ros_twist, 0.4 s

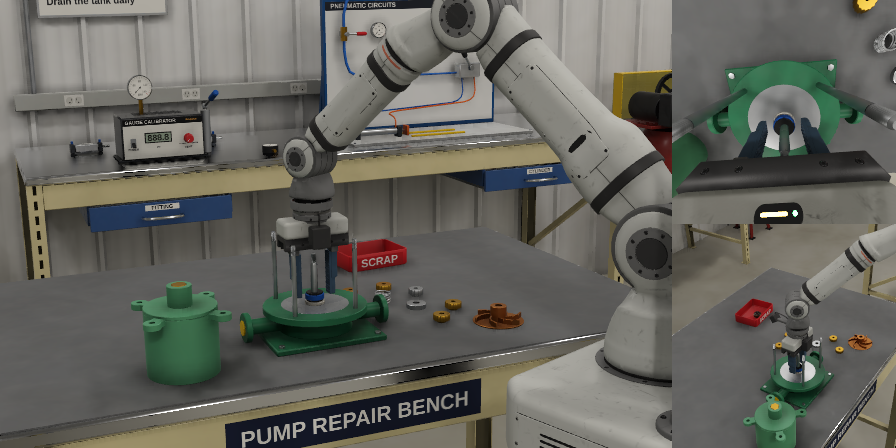R 630 121 79, 0 0 -100, -33 -95 0, 48. Camera -557 1069 544, 74 -63 -23, -65 -76 -2

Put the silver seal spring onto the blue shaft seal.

twist: {linear: {x: 0.001, y: 0.000, z: 0.157}, angular: {x: 0.00, y: 0.00, z: 0.00}}
gripper: {position: 0.048}
